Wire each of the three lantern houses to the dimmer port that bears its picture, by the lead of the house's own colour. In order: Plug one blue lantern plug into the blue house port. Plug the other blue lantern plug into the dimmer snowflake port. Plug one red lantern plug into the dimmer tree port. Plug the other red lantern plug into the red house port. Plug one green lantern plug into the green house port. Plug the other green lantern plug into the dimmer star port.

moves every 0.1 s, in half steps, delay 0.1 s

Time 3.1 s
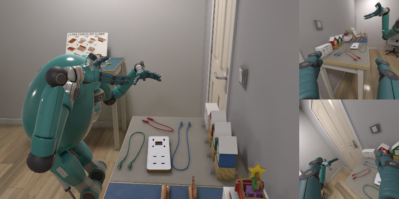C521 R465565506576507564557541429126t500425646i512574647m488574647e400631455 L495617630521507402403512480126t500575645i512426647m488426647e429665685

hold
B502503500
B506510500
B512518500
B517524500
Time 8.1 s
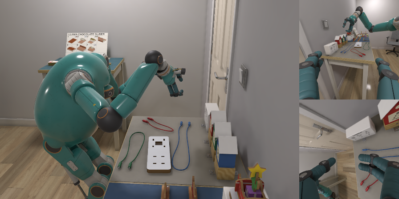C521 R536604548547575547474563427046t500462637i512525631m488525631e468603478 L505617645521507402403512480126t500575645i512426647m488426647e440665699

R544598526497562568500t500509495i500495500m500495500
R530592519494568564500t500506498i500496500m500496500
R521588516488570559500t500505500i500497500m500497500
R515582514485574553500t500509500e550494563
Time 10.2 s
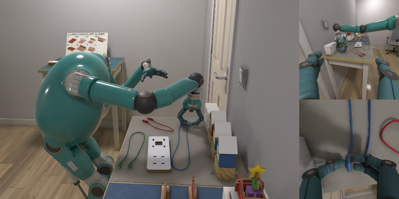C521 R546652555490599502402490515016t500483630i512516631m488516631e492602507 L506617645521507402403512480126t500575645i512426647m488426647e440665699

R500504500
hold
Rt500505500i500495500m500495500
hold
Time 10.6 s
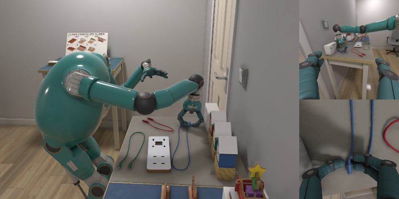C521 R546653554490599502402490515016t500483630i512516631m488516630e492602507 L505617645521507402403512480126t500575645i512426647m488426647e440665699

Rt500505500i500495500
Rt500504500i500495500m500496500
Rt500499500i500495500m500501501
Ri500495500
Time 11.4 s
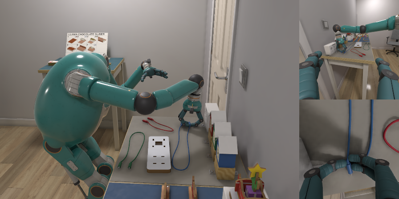C521 R546653555490599502402490515005t500486630i512505631m488512630e492602507 L505617645521507402403512480126t500575645i512426647m488426647e440665699

Rt500509496i500495496m500494498
Rt500516490i500490491m500488494
Rt500517489i500489490m500487493
Ri500488491
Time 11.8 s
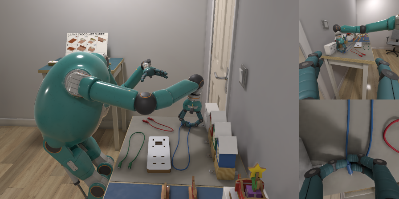C521 R546653555490599502402490515001t500488629i512503631m488510630e492602507 L505617645521507402403512480126t500575645i512426647m488426647e440665699

Rt500515490
Rt500516490i500487491m500488494
Rt500516489
R500504500t500517489i500486490m500487493
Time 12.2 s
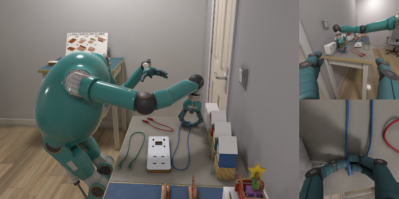C521 R546653555490599502402490515001t500489629i512504631m488510630e492602507 L505617645521507402403512480126t500575645i512426647m488426647e440665699

hold
Rt500517488i500485489m500486492
hold
Rt500518487i500484488m500485491
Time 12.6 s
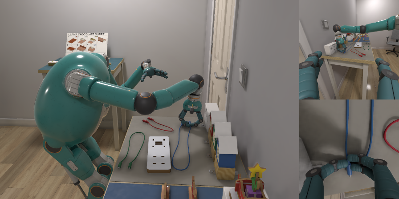C521 R546653555490599502402490515000t500489629i512504631m488509630e492602507 L505617645521507402403512480126t500575645i512426647m488426647e440665699

hold
R498494498
R498476496
R496456482498504498500m500485492
R490444457499514494500t500514491i500487491m500488494
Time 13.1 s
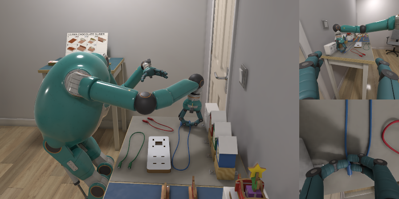C521 R546650554490599502402490515000t500490629i512504631m488510630e492600506 L506617645521507402403512480126t500575645i512426647m488426647e440665699

R487450430497528492500t500512492i500488492m500490495
R483466408497540490500t500509494i500491494m500492496
R480482398495548489500
R480490398493554487500t500507496i500493495m500495497
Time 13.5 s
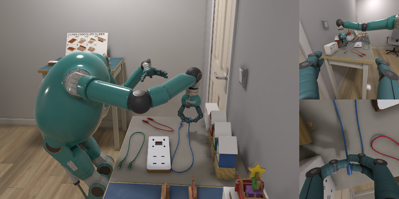C521 R543641538497600501407497537001t500489629i512504632m488509630e483595491 L505617645521507402403512480126t500575645i512426647m488426647e440665699

R482494400491558487500t500504498i500495497m500497499
R481496402489558487500
R483498404487560489500
R483498406485562490500
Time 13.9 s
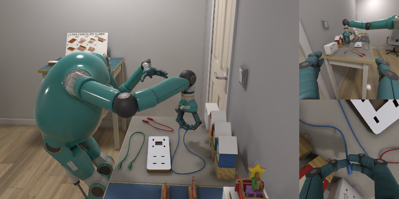C521 R539640516506600493432509572002t500489630i512505632m488510631e471592479 L505617645521507402403512480126t500575645i512426647m488426647e440665699

R485500406485562492500
R485504404485560492500
R486506400484560494500
R490508399482558496500
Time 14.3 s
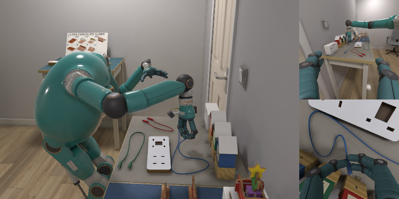C521 R536640495506598479471522593002t500489630i512505632m488510631e464590474 L505617645521507402403512480126t500575645i512426647m488426647e440665699

R494512399484552498500
R498518399486546501500
R510522402488538501500
R524526414492526499500
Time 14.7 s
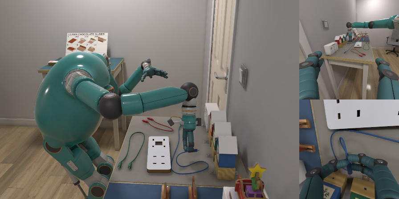C521 R535643472496595468508532594002t500489630i512505632m488510631e464591474 L505617645521507402403512480126t500575645i512426647m488426647e440665699

R534522439496514500500
R538514465
R529506487498500500500
R514502497
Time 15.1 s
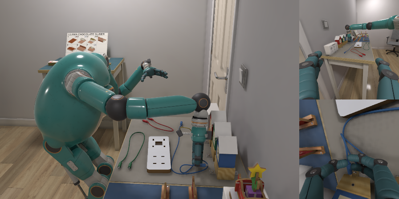C521 R541647461493594466517534592002t500489630i512505632m488510631e471594479 L506617645521507402403512480126t500575645i512426647m488426647e440665699

hold
hold
R502500500
R506500503500502498500
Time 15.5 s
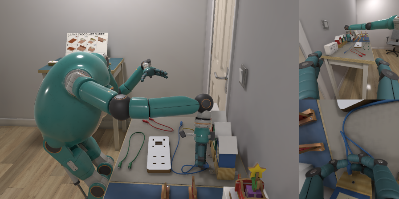C521 R542647461493594466517535592002t500489630i512505632m488510631e471594480 L505617645521507402403512480126t500575645i512426647m488426647e440665699

R510500505
R510500505500502498500
R510500505500504498500
R508498503
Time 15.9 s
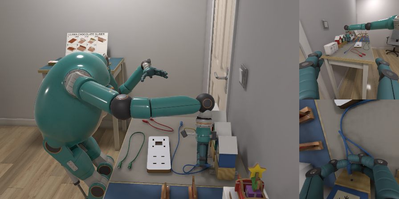C521 R544647462494594466519535592002t500489630i512505632m488510631e473595481 L505617645521507402403512480126t500575645i512426647m488426647e440665699

R508500503500502498500
R508500501
R510500499
R510500499
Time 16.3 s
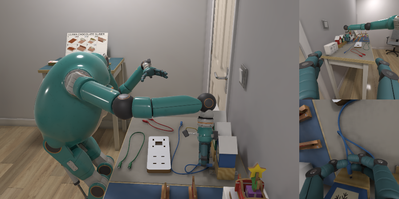C521 R546647462494594466520534592002t500489630i512505632m488510631e474595483 L505617645521507402403512480126t500575645i512426647m488426647e440665699

R510500499
R510500499
R512500499
R512500499
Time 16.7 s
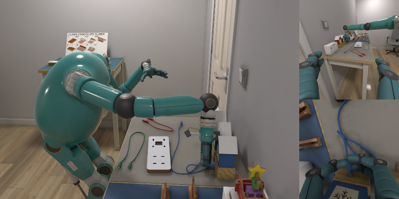C521 R547647461494594466520534592002t500488630i512504632m488510631e476595484 L505617645521507402403513480126t500575645i512426647m488426647e440665699

R514500499
R516500502
R518498502
R520496502t500507496m500495498
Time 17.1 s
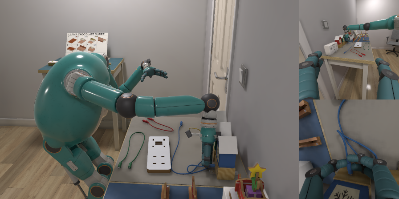C521 R548647461493594466521535592002t500487631i512503632m488511631e478595486 L505617645521507402403513480126t500575645i512426647m488426647e440665699

R522496502i500495497
R524496504t500508495i500495496m500494497
hold
R524498504
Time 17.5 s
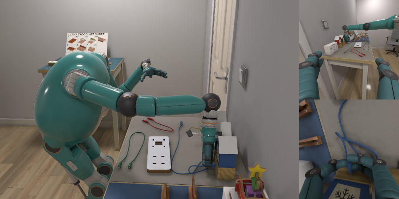C521 R549647461492594466521535591002t500487631i512503632m488511631e479595487 L505617645521507402403513480126t500575645i512426647m488426647e440665699

Rt500510494i500494495m500492496
R504504500500500500500
hold
Rt500511493i500493495m500491495
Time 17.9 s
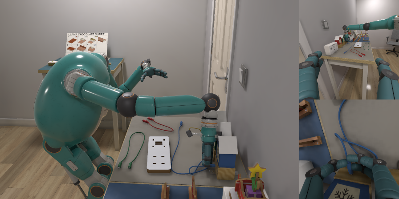C521 R548647461492594466520535591002t500488631i512503631m488511631e478595486 L505617645521507402403513480126t500575645i512426647m488426647e440665699

R508500501
hold
Rt500512492i500491494m500490495
hold
R504500500
R502500500t500513491i500490493m500489494
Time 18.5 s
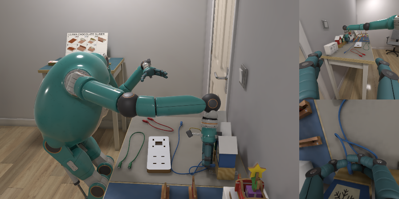C521 R548647461492594466520535591002t500488631i512503631m488511631e478595486 L505617645521507402403513480126t500575645i512426647m488426647e440665699

R500500500
R498500500t500514491m500488494
hold
Rt500515490i500489492m500488493
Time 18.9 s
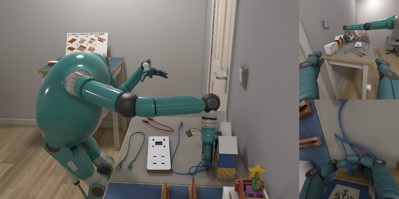C521 R548647461493594466520535592001t500488630i512503631m488511631e477595485 L505617645521507402403512480126t500575645i512426647m488426647e440665699

hold
Rt500516489i500488491m500487492
Rt500515490i500489492m500487493
Rt500508493i500497495m500493495
Rt500499498i500508498m500501498
Rt500494500i500513500m500505500
R500500500500498500500t500493500i500513500m500505500
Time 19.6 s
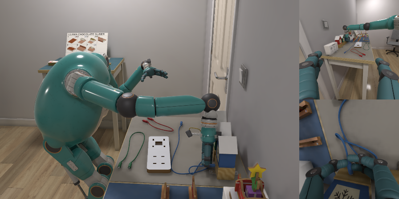C521 R548647461492594466520535592004t500488629i512506630m488512630e477595485 L505617645521507402403512480126t500575645i512426647m488426647e440665699

R500500502500496500500i500509501m500505501
R497500506500494498500t500498500i500503500m500502500
R497500506500492498500
R496500504500492498500
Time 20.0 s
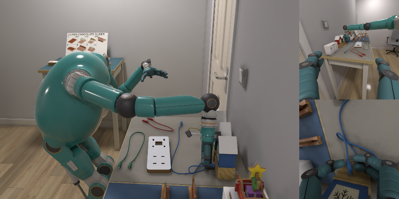C521 R548647461494594466518535592017t500482630i512517631m488516631e476595484 L506617645521507402403512480126t500575645i512426647m488426647e440665699

R498500504502494500500
R500500502502496500500
R500500502
hold
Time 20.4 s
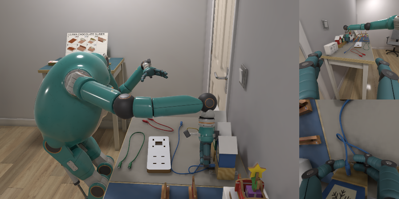C521 R547647462496594466514534593017t500483630i512516631m488516631e474595482 L505617645521507402403512480126t500575645i512426647m488426647e440665699

hold
Rt500506500i500495500m500495500
hold
Rt500506500i500495500m500495500
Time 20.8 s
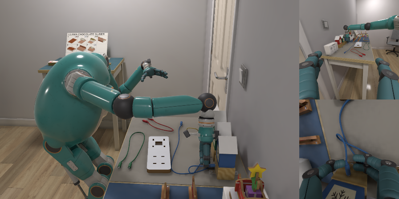C521 R547647462496594466514534593010t500486630i512513631m488513631e474595482 L505617645521507402403512480126t500575645i512426647m488426647e440665699

Rt500504500i500495500m500495500
Rt500503500i500495500m500495500
Rt500498500i500495500m500495500
Ri500495500m500500499
